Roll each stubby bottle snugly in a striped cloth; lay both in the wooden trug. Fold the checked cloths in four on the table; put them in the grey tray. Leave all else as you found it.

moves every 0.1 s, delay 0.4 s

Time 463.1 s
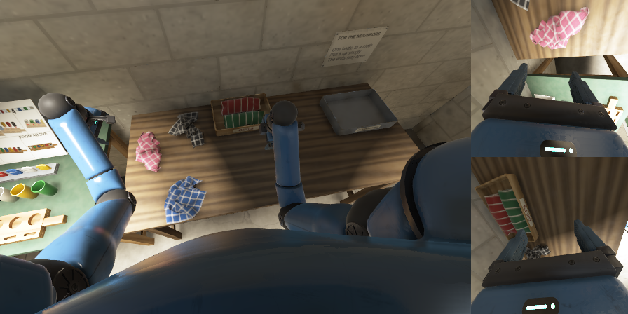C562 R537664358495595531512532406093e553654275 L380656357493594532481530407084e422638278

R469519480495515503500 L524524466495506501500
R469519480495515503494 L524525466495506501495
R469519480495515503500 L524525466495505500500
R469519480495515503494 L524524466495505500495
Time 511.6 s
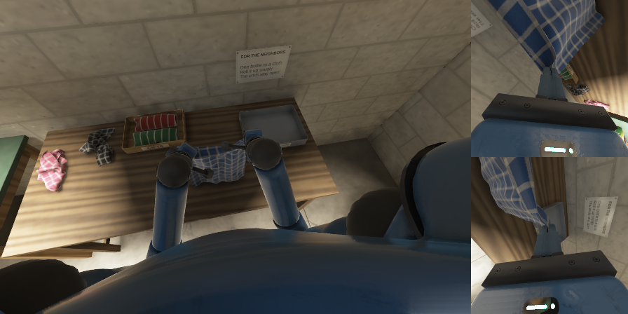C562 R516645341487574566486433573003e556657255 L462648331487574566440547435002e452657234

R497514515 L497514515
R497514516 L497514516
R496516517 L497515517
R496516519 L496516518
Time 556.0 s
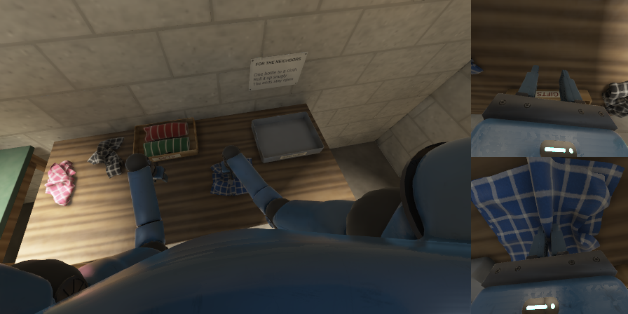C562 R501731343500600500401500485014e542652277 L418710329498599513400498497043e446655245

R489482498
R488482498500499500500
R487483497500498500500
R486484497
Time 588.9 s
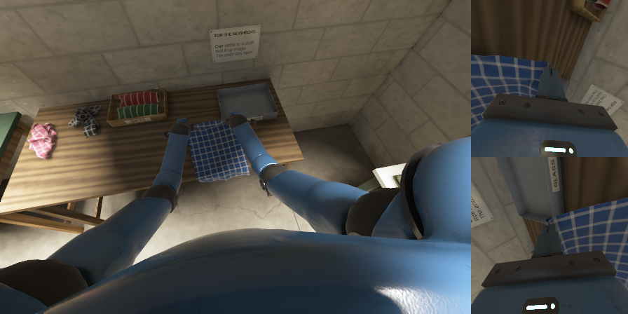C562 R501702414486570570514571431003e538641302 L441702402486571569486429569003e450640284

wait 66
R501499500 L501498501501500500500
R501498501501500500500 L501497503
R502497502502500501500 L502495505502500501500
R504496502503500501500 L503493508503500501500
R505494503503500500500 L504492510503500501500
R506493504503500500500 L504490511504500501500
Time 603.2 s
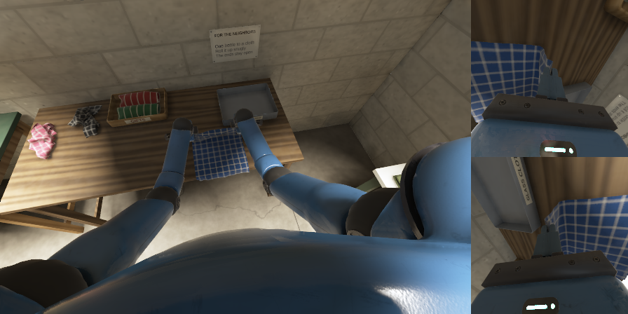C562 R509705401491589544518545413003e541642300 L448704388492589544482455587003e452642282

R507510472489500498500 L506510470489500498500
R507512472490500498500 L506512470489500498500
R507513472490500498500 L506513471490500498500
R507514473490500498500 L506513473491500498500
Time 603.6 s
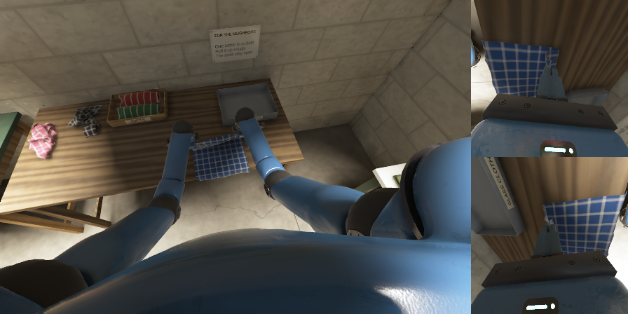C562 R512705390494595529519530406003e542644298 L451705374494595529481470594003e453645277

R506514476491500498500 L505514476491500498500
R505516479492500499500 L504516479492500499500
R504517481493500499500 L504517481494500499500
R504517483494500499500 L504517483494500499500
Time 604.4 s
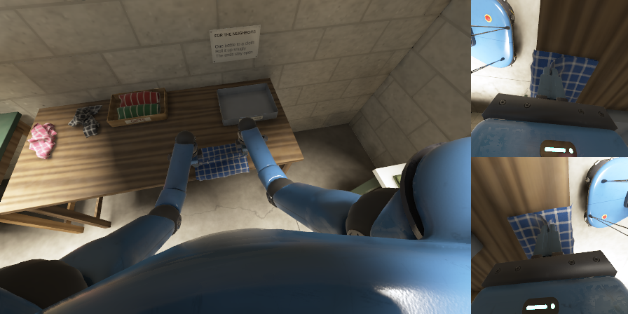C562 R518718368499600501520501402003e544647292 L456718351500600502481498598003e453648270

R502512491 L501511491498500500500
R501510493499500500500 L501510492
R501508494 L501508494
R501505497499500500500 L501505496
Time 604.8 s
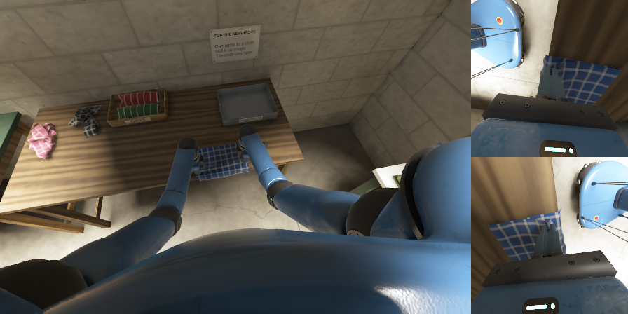C562 R519725361501600494520494402003e544648291 L458725344501600494481506598003e453649270

R501503498 L500503498499500499500
hold
L500500500500500500500
hold
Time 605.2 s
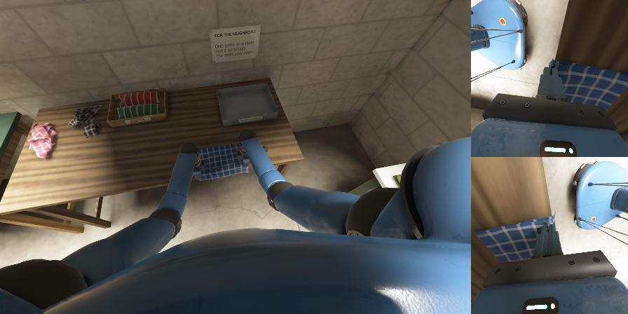C562 R520730358501600492520492402003e544648290 L458730341501600492481508598003e453649268

hold
R500502500501500500500 L499501501501500500500
R500505500503500500500 L499504501503500501500
R500507501505500501500 L499507501505500501500
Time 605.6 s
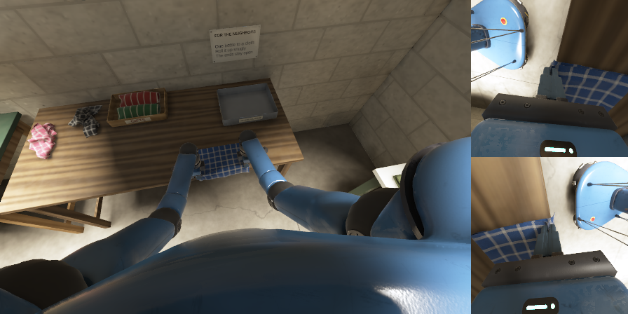C562 R520731357501600491520491402003e544648290 L458731340502600492481509598003e453649269

R501508501506500501510 L499508502505500501510
R501507499504500501507 L499507500504500501506
R501505497502500500517 L500505497503500501515
R501502496501500500500 L501502496
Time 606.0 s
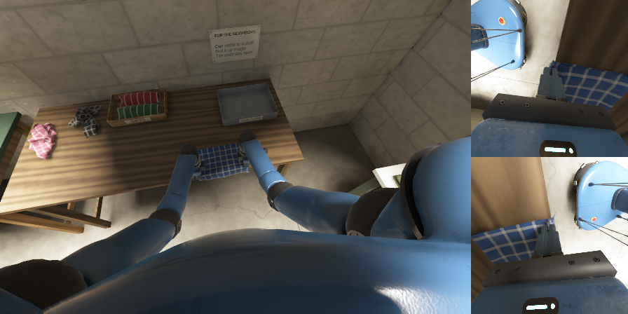C562 R520732357501600493520493402003e544648289 L458731341501600494481506598003e453649268

R501501494501500500524 L501500495500500500525
R501500494 L501499494
R501499494500500500530 L501499494500500500519
R501498494 L501499495
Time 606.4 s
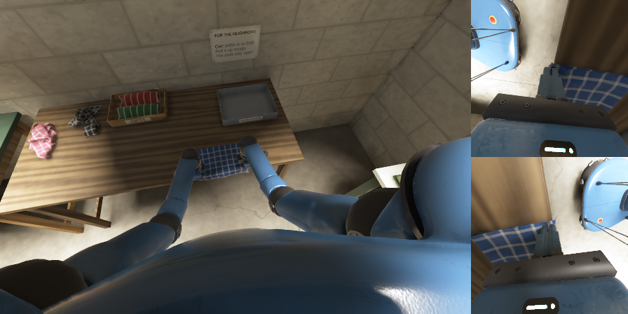C562 R520735357500600499520499402006e545650286 L458735341500600500481500598003e453651265

R501497494500500500511 L501497496500500500504
R502490496 L500490496
R502484496 L499484497
R501481496501500500500 L499480498500498500500
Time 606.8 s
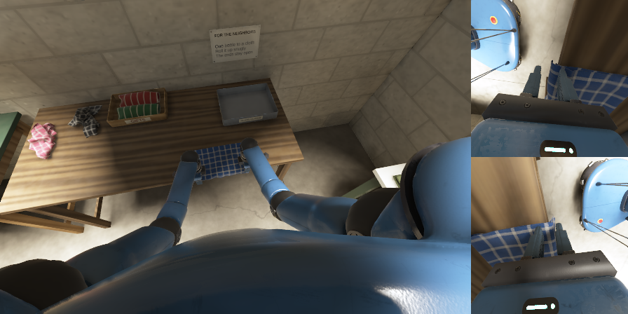C562 R521735355500600500520500402033e546651283 L458735338500600500481500598036e453652262

R500480496503500501503 L499478500500495500504
R498481494507500502500 L498479502500490500500
R496483492510500502500 L497480504500485500500
R495485491511500502500 L497480505500483500500
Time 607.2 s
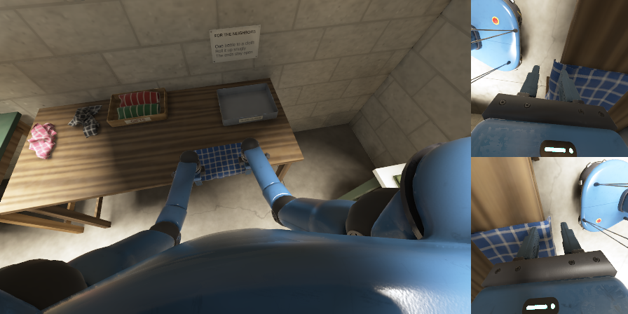C562 R522731352500600500520500402044e548652279 L458730337500600500481500598040e453653259

R496485491511500502500 L498481505500484500500
R497488493508500502500 L498486504500488500500
R498493495505500501500 L499491503500492500503
R499497498
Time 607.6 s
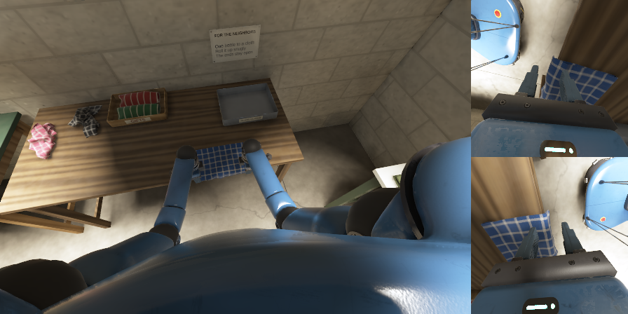C562 R521722350498599510520511403047e551655270 L458721337500600500466499594044e453653258

R499499500501500500500 L500499501
hold
hold
hold
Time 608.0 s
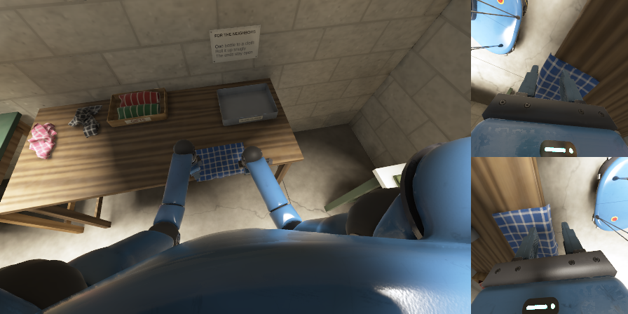C562 R519717347495597523519524405047e554656260 L457715339500600501449499586044e453653259

hold
hold
Re500503500 L500499500e500503500
Re500508500 Le500508500
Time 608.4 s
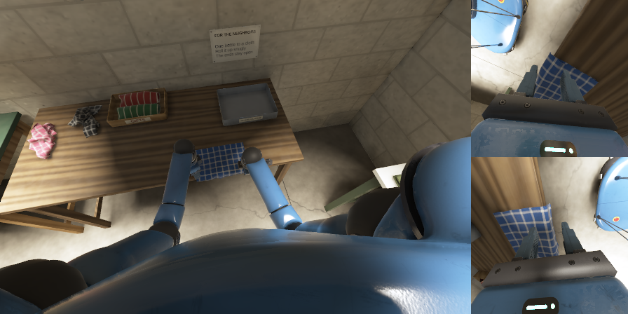C562 R519717347495597524519524405047e554656260 L457714339500600500448499586047e453652259

R500499500e500511500 Le500511500
Re500514500 Le500514500
Re500516500 Le500516501
Re500518501 Le500518501
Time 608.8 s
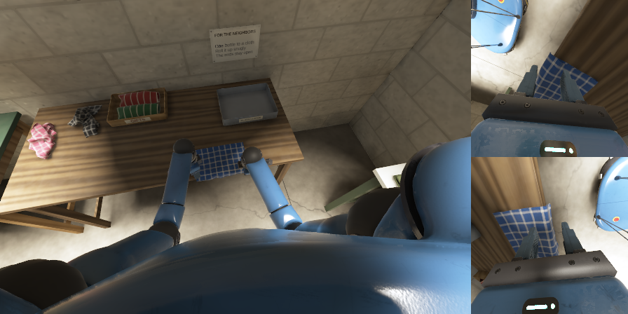C562 R519716347495597524519524405047e554656260 L457713340500600501448499586047e453652259

Re499519501 Le500518502
Re499520502 Le500519503
Re499520502 Le500519503
Re499519503 Le500518504
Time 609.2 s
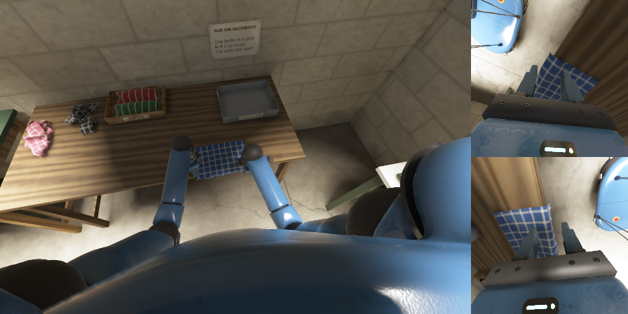C562 R519710347495597524519524405047e554655260 L457707339500600501448499586047e453652259

Re499517503 Le500516504
R500500500e499514503 L500500500e500513503
Re499511502 Le500511503
Re499509502 Le500508502
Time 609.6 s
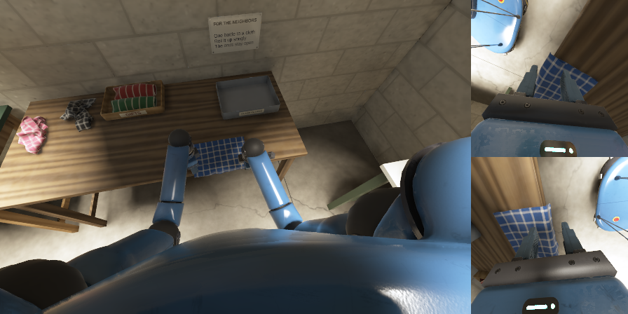C562 R519701347495597524519524405047e554655260 L457698339500600501448499586047e453651260

R500501500
hold
hold
hold
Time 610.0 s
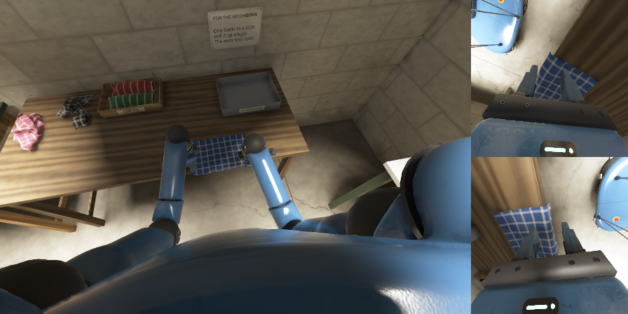C562 R519695347495597524519524405047e554656261 L457692340500600501448499586047e453651261

B502500500
B507501500
R500500500 B515501500
B523501499
B526501499
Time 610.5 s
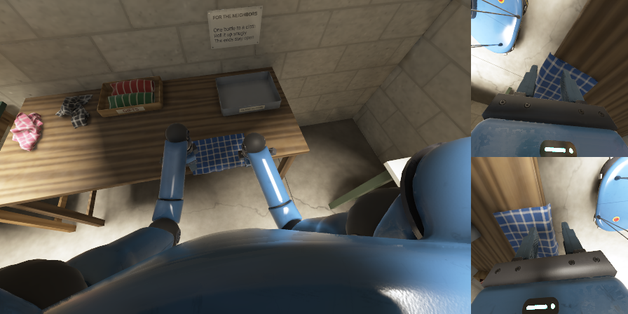C562 R519694347495597524519524405047e553656262 L457691340500600501448499586047e453652262

B525501500
B520500500
B512500499
hold
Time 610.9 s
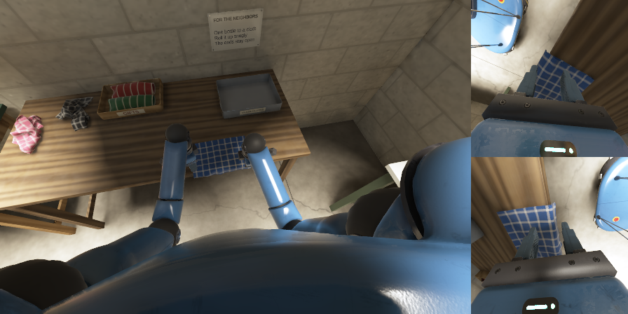C562 R519694347495597524519525405047e553656263 L457691340500600501448499586047e453652263

hold
hold
hold
hold
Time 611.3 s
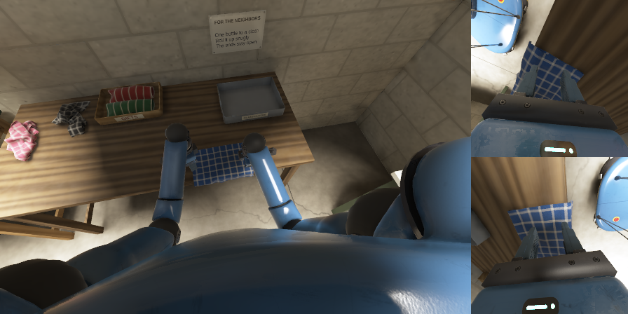C562 R519695346495597523519524405047e554656260 L457692339500600500448500586047e453652260

hold
hold
hold
hold
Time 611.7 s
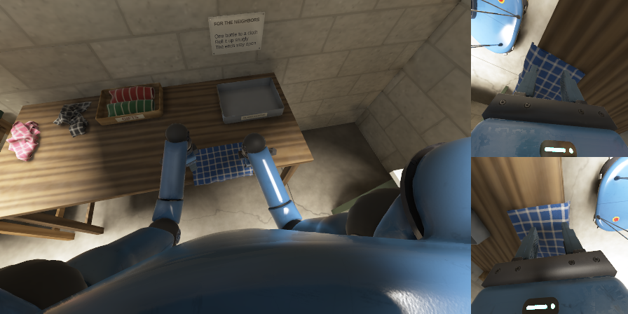C562 R519694347495597524519525405047e553656263 L457691340500600501448499586047e453652263

hold
R499500498501500500500 L501500502500498500500
R497501497503500501500 L503501505500496500500
R495502494507500502500 L507502508500492500500
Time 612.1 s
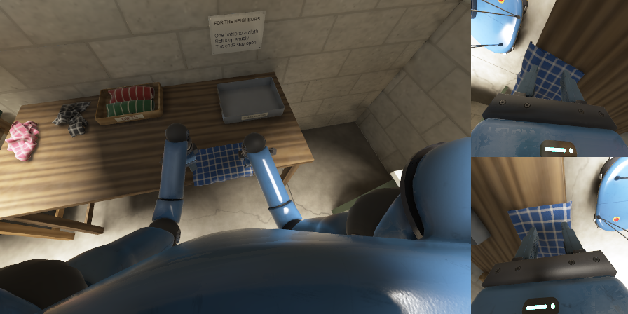C562 R519694346495597524519524405047e553656261 L457692339500600500448499586047e453652261

R494503490510500502500 L510503510500488500500
R492503487511500502500 L512502512500485500500
R491503486513500502500 L514503514500484500503
R491504485514500503500 L515503516500483500500
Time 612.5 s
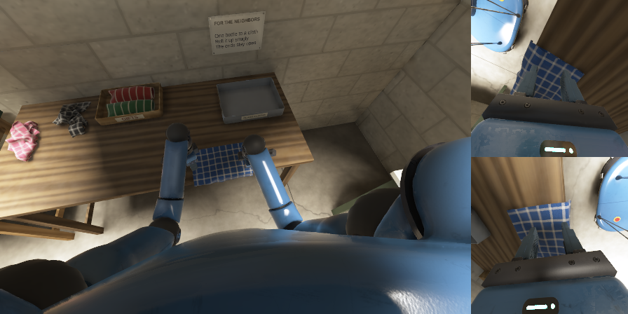C562 R519694346495596526519526405047e554656260 L457692340500600500446499584047e453651262

R491504485514500503500 L514504516500482500500
R490504485513500503500 L514504515500483499500
R490504486513500503500 L514504515501483499500
R491505487513500503500 L514504515501483500500
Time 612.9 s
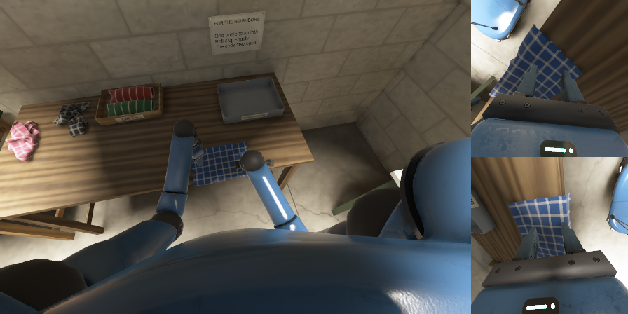C562 R515696341492590542518543411047e560656249 L463693346499600500429499570047e455649268

R491507488512500503500 L514505515500483500500
R491509490512500502500 L513505516500483500500
R491511492511500502500 L513506516500483500500
R491512493511499502500 L513507516500483500500
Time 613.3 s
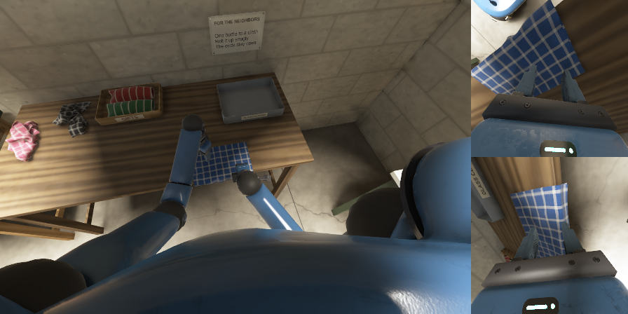C562 R511698334488579560515561422047e570654239 L469695353500600500413500549050e457646274

R491512494511500502500 L513507516500482500500
R491512493510500503500 L513507516501482500500
R491511493510500503500 L513507515501483500500
R492512494510500502500 L512507514500485499500
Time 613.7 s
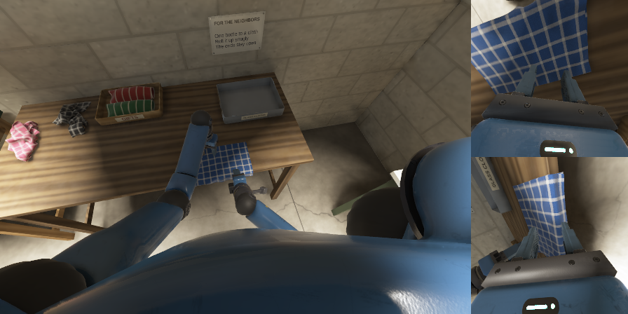C562 R507702329486567573513575435047e578653238 L475698360500600500403500524050e460642282

R492513496510500502500 L510507512500487499500
R492514499508500502500 L508508509501490500500
R493514501506500501500 L505509506501494500500
R494513502505500501500 L502509503500497500500
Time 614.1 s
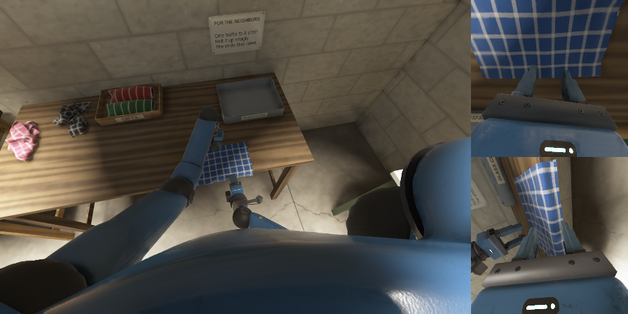C562 R503707326483553583510585448047e580653241 L481701367499600500400499497050e464635289

R496512503504500501500 L501507501
R497508503 L500505499
R498505502501500500500 L500503499
L500502500
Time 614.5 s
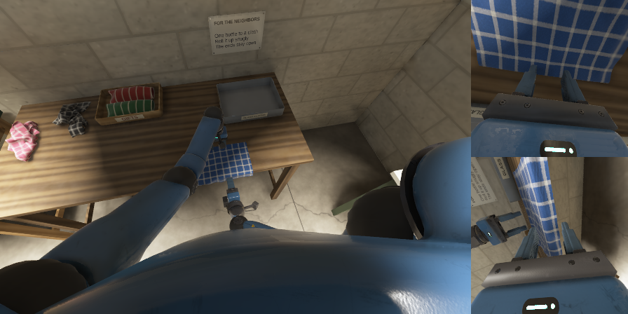C562 R499713326482541589508591459047e576654245 L484705371500600500402500481050e466630295

hold
L500499500
hold
R500500500500500500503
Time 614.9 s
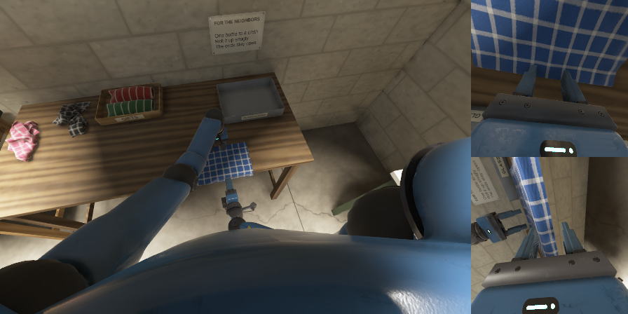C562 R498717327482537591507593463047e572655247 L484708371500600500402500480050e467629296

R500500504
R499500508500500500510
R497500512
R497500515
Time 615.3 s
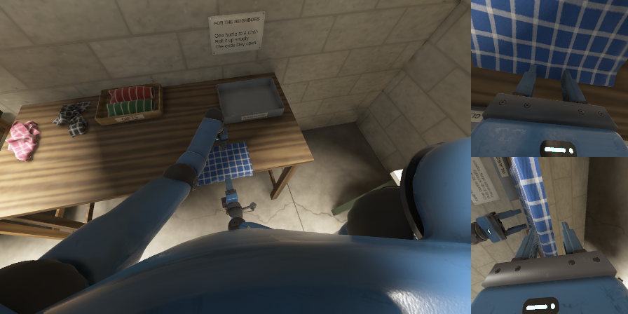C562 R498717327482537591507593463047e572655247 L484708372500600500402500480050e467628296

R497500515
R497499514
R497499513
R498499512500500500495
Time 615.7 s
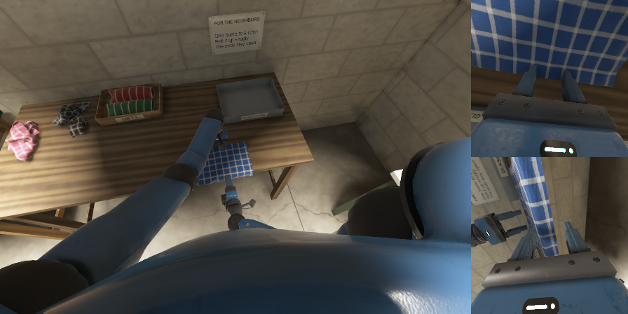C562 R497718331482537591507593463057e570655247 L484708372500600500402500480050e467629296

R499498506
R500496499500500500493
R501494495
R501494493500500500493
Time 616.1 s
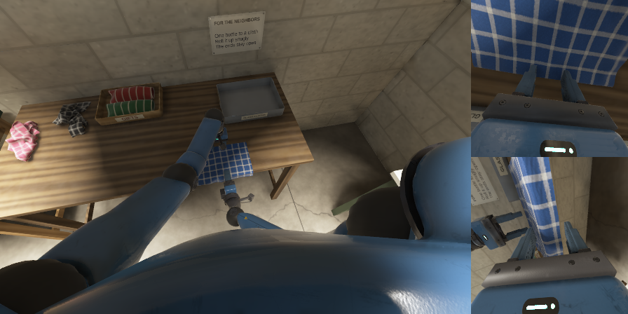C562 R496717338482537591507593463057e566656248 L484708371500600500402500480050e467629296

R501493494 L500500500
R501493495500500500493 L500501500
R501493496 L500504501
R501494497500500500493 L500506501
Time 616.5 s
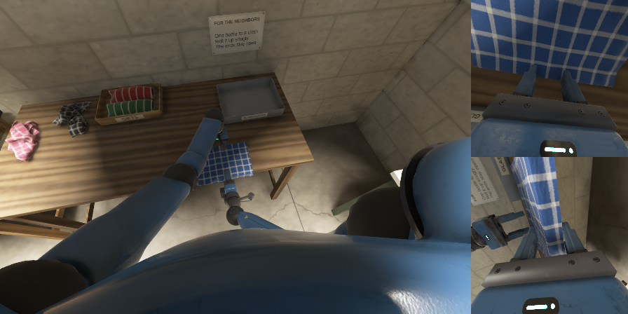C562 R496716337482538591507593463044e567656248 L484708371500600500402500480050e467629296

R500496498 L500507501
R500499498500500500493 L500507500
R500501498 L500506500
R500502498501500500493 L501506501
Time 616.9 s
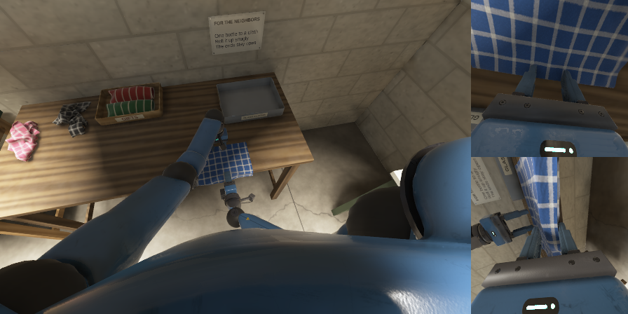C562 R496713335482538591507593463030e569655247 L484709372500600500402500480050e467628297

R500502499 L501505501
R500502499500500500494 L500503500
hold
R500500500500500500495
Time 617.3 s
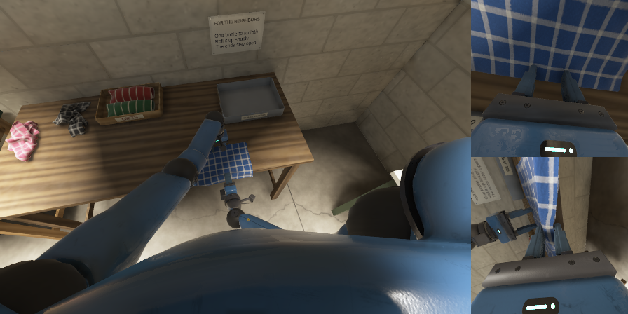C562 R496713334482538591507593463016e570655246 L484712372500600500402500480050e467626299

L500502499500500500493
R500500500500500500495
R500500500500500500504
hold
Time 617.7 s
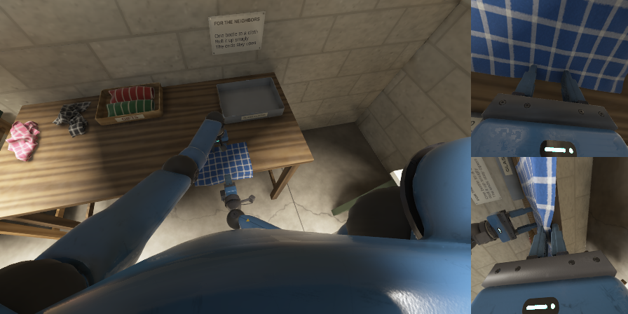C562 R496713334482537591507593464013e570655247 L485713372500600500402500480050e467624301

L499502499500500500493
hold
hold
hold
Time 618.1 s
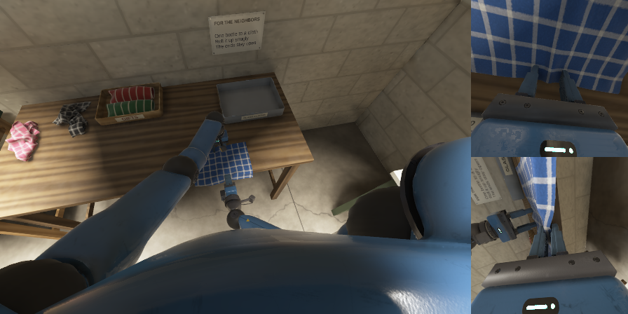C562 R496713334482537591507593464013e570655247 L485713372500600500402500480043e467624300

L500502499500500500493
hold
hold
hold
L500502499500500500494
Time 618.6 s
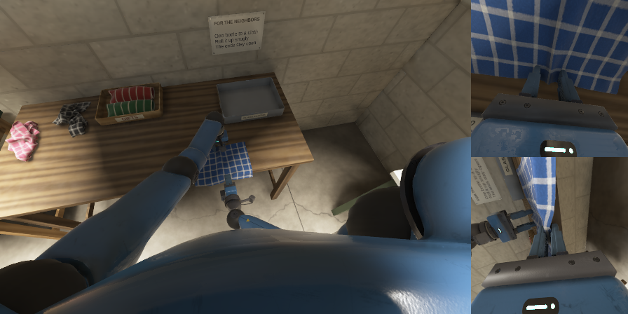C562 R496713334482537591507593464013e570655247 L485713372500600500402500480036e467625300

hold
hold
L499502499500500500493
hold
hold
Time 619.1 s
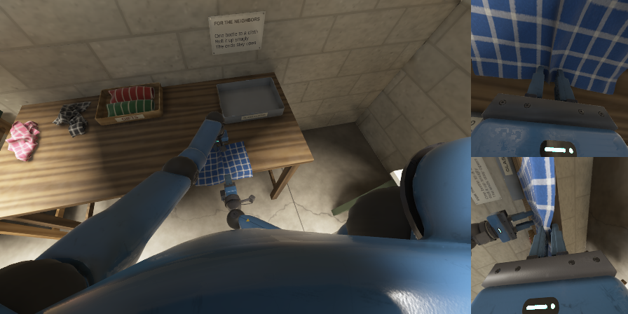C562 R496713334482537591507593464013e570655247 L485713372500600501402500480024e467625300

L500502499499500500493
hold
hold
hold
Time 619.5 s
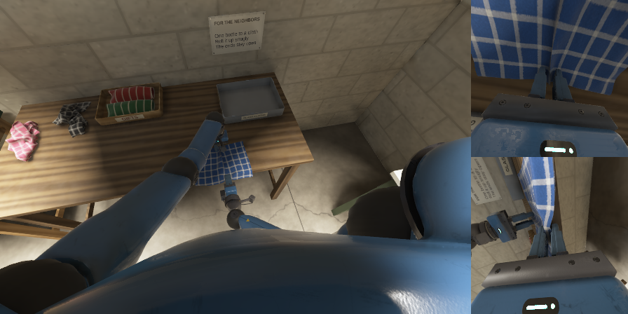C562 R496713334482537591507593464013e570655247 L485713372500600501402500480018e467625300

L499502499500500500496
hold
hold
L500502499500500500497
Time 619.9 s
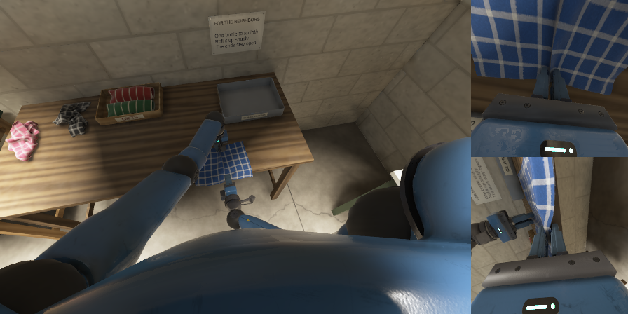C562 R496713334482537591507593464013e570655247 L485713372500600500402500480012e467624300

hold
hold
hold
hold
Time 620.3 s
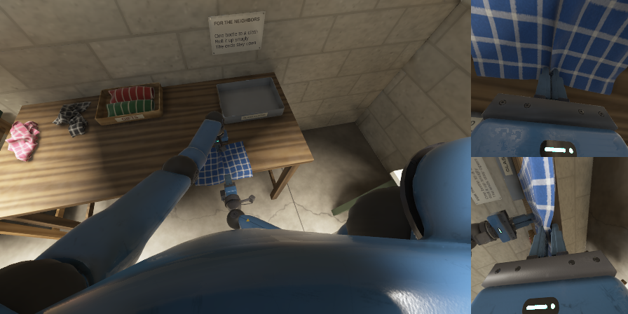C562 R496713334482537591507593464013e570655247 L485713372500600500402500480006e467624300

L500502499500500500504
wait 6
R500498500 L499501499
R500495500 L500499499
R501492499 L500496499
R501489498 L500492500
R501486498 L500489500
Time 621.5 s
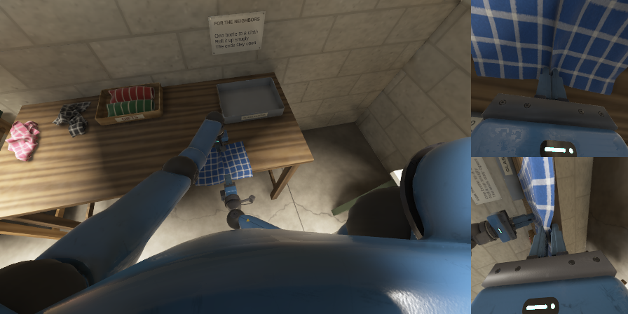C562 R496713334482537591507593464013e570655247 L485713372500600500402500481005e467624300

R501484498 L501487500
R501484498 L501487500
R501484498 L500487500
R501485498 L500488500
